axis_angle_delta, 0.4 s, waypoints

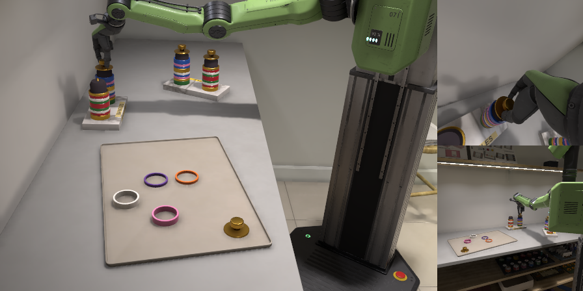R 404 -767 961, 0 0 -100, -32 -95 0, 19, tips 15 23 125, 16 69 126, 7 45 69, -10 41 62. Base. Camera 1401 349 1450, -74 -49 -47, -57 82 5

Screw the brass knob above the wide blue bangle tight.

position: -0.1 0.0 0.0; rotation: 0.04 0.51 -0.86 0.3; gripper: 0.7; thumb: -1.7 0.9 -0.1; index: 1.6 -0.9 -0.1; middle: 0.0 0.0 0.0; ring: 0.0 0.0 0.0
base: 0.0 0.0 0.0
